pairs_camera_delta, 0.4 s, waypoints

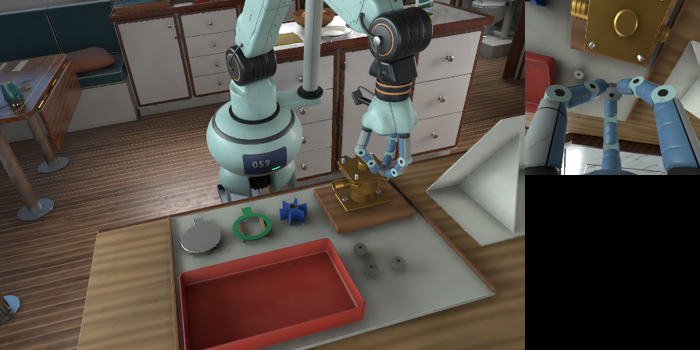R 239 -17 747, 9 82 57, 100 -6 -7, 17, tips 0 -16 146, 13 7 145, -17 7 146. Base. Camera 593, -8 -82 -56

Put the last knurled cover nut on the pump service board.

position x=-1 y=+35 z=-29 rotation rx=+4.6 ry=+41.8 rz=+29.0 grip=-15 thumb thumb_x=+0 thumb_y=+12 thumb_z=-6 index index_x=-12 index_y=-7 index_z=-7 middle middle_x=+16 middle_y=-10 middle_z=-9 | base forward=+0 left=+0 turn_left=+0.0
